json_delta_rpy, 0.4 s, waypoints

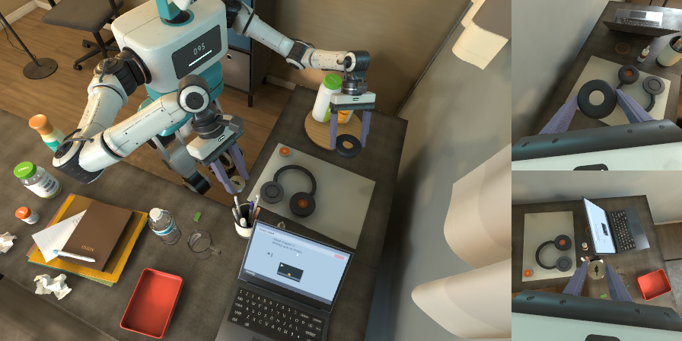R 516 -247 321, 41 0 -91, -1 -100 0, 43. L 663 147 211, 40 -40 -82, -71 -71 0, 91. Base. Camera 759 -502 955, -31 42 -85, 78 63 3

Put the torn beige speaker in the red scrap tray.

{"right": {"position": {"x": -14.5, "y": -145.9, "z": 3.7}, "rotation": {"roll": -0.2, "pitch": 0.4, "yaw": 6.5}, "grip": 0.32}, "left": {"position": {"x": -0.1, "y": -0.1, "z": 0.1}, "rotation": {"roll": 0.1, "pitch": -0.1, "yaw": 0.1}, "grip": 0.63}}
